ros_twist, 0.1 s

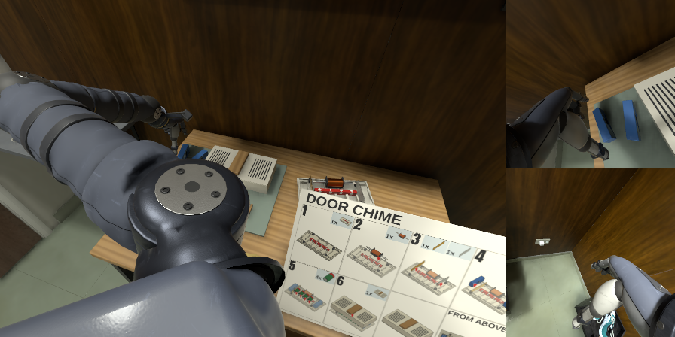R 630 -226 1202, 0 0 -100, 100 0 0, 96, tips 15 -12 123, 21 106 124, 4 106 125, -13 107 122, -28 104 102. L 82 806 863, 1 -1 -100, -46 -89 0, 71, tips 15 12 123, 15 -104 124, 7 -44 74, -10 -40 66, -21 -39 59. Head 69 45. Camera 79 76 1411, 25 66 -71, 93 -36 0

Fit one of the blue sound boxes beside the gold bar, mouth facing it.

right_twist: {linear: {x: 0.000, y: 0.000, z: 0.000}, angular: {x: 0.00, y: 0.00, z: 0.00}}
right_gripper: {position: 0.096}
right_thumb: {thumb_x: 0.000, thumb_y: 0.000, thumb_z: 0.000}
right_index: {index_x: 0.000, index_y: 0.000, index_z: 0.000}
right_middle: {middle_x: 0.000, middle_y: 0.000, middle_z: 0.000}
right_ring: {ring_x: 0.000, ring_y: 0.000, ring_z: 0.000}
right_little: {little_x: 0.000, little_y: 0.000, little_z: 0.000}
left_twist: {linear: {x: -0.003, y: -0.001, z: -0.025}, angular: {x: 0.00, y: 0.00, z: 0.00}}
left_gripper: {position: 0.070}
left_thumb: {thumb_x: 0.000, thumb_y: 0.000, thumb_z: 0.000}
left_index: {index_x: 0.000, index_y: 0.000, index_z: 0.000}
left_middle: {middle_x: 0.000, middle_y: 0.000, middle_z: 0.000}
left_ring: {ring_x: 0.000, ring_y: 0.000, ring_z: 0.000}
left_little: {little_x: 0.000, little_y: 0.000, little_z: 0.000}
head: {pan: 0.00, tilt: 0.00}
